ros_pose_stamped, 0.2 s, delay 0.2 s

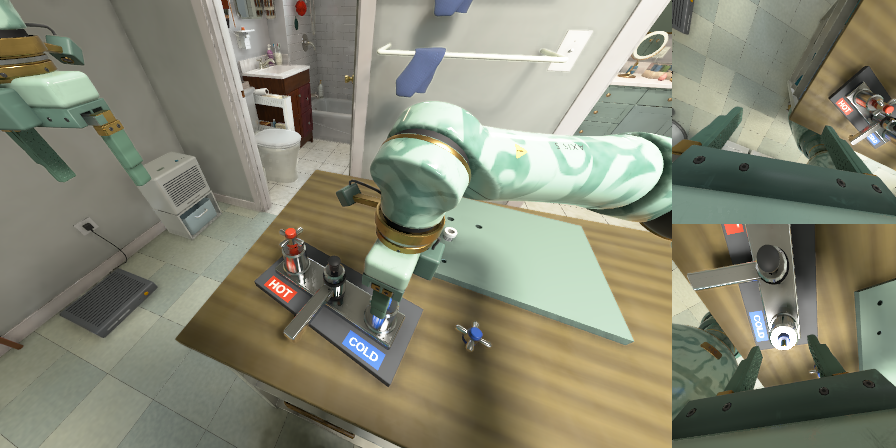R 364 -56 139, 0 -1 -100, 90 -44 1, 64. L 436 369 273, 0 0 -100, 0 -100 0, 110. Base. Camera 181 7 441, 73 6 -69, 8 -100 0
right_pose: {position: {x: 0.3643, y: -0.0563, z: 0.1390}, orientation: {x: 0.848, y: 0.530, z: -0.002, w: 0.005}}
right_gripper: {position: 0.0639}
left_pose: {position: {x: 0.4358, y: 0.3687, z: 0.2728}, orientation: {x: 1.000, y: 0.000, z: 0.000, w: 0.000}}
left_gripper: {position: 0.1100}
base: {forward: 0.0000, left: 0.0000, turn_left: 0.000}

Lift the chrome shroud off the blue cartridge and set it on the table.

right_pose: {position: {x: 0.3645, y: -0.0564, z: 0.0897}, orientation: {x: 0.847, y: 0.531, z: -0.003, w: 0.005}}
left_pose: {position: {x: 0.4359, y: 0.3687, z: 0.2727}, orientation: {x: 1.000, y: 0.000, z: 0.000, w: 0.000}}
base: {forward: -0.0001, left: 0.0000, turn_left: 0.000}
